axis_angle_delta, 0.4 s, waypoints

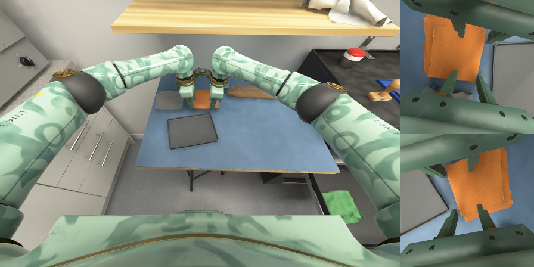R 606 -55 855, 10 10 -99, 99 -6 9, 44. L 610 35 855, 9 -13 -99, -99 8 -10, 44. Base. Head 0 58. Camera 158 0 1302, 53 0 -85, 0 -100 0

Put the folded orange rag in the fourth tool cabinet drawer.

right position: -0.3 0.1 -0.5; rotation: 0.06 -0.16 -0.99 0.5
left position: -0.5 -0.1 -0.5; rotation: 0.03 0.89 0.45 0.6
